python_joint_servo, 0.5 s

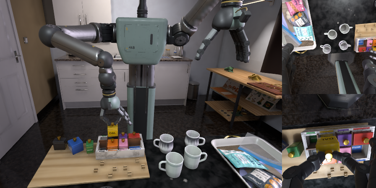R joints 88 32 -108 111 -70 -6 67, 446 -122 903, -3 5 -100, -17 98 6, 11, tips 0 -16 144, 23 81 144, 0 13 146, -23 87 141. L joints 144 28 -140 85 -78 47 -139, 567 291 1255, 0 0 -100, 0 -100 0, 126, tips 0 76 145, 23 -74 147, 0 -74 147, -23 -74 147. Torso joints 804. Base. Camera 1136 40 1322, -93 -3 -35, -4 100 2
right.servo_j([1.544, 0.566, -1.887, 1.930, -1.221, -0.100, 1.175])
right.gripper.move(0.011)
right.move_thumb(0.000, -0.016, 0.144)
right.move_index(0.023, 0.081, 0.144)
right.move_middle(0.000, 0.013, 0.146)
right.move_ring(-0.023, 0.087, 0.141)
left.servo_j([2.513, 0.486, -2.442, 1.485, -1.356, 0.818, -2.421])
left.gripper.move(0.126)
left.move_thumb(0.000, 0.076, 0.145)
left.move_index(0.023, -0.074, 0.147)
left.move_middle(0.000, -0.074, 0.147)
left.move_ring(-0.023, -0.074, 0.147)
torso.move(0.804)
base.move(0.000, 0.000, 0.000)

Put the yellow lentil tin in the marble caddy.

right.servo_j([1.529, 0.577, -1.888, 1.937, -1.204, -0.128, 1.191])
right.gripper.move(0.000)
right.move_thumb(0.000, -0.006, 0.140)
right.move_middle(0.000, -0.004, 0.139)
right.move_ring(-0.023, 0.089, 0.140)
